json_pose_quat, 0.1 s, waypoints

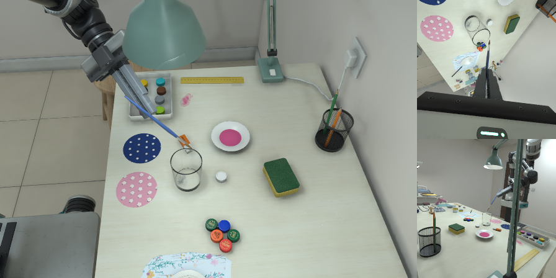R 476 182 246, 50 -67 -55, 81 13 58, 5. Camera 561 -365 824, 5 62 -78, 100 -8 0
{"arm": {"position": [0.476, 0.182, 0.246], "rotation": [0.473, 0.657, 0.586, -0.038], "gripper": 0.005}}

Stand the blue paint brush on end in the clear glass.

{"arm": {"position": [0.479, 0.172, 0.198], "rotation": [0.472, 0.645, 0.599, -0.054], "gripper": 0.000}}
